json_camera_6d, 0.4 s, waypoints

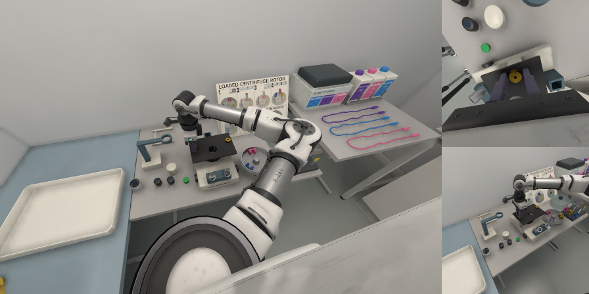R -121 -4 687, -1 64 77, -14 -76 63, 33. Base. Head -17 50. Camera 1454, 0 -64 -77
{"arm": {"position": [-0.121, -0.004, 0.687], "rotation": [-0.990, 0.106, -0.096, -0.143, -0.761, 0.633], "gripper": 0.033}, "base": [0.000, 0.000, 0.000], "head": [-0.302, 0.880]}

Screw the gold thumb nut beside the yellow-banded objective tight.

{"arm": {"position": [-0.121, -0.004, 0.687], "rotation": [-0.551, 0.640, -0.535, -0.834, -0.423, 0.354], "gripper": 0.033}, "base": [0.000, 0.000, 0.000], "head": [-0.300, 0.880]}
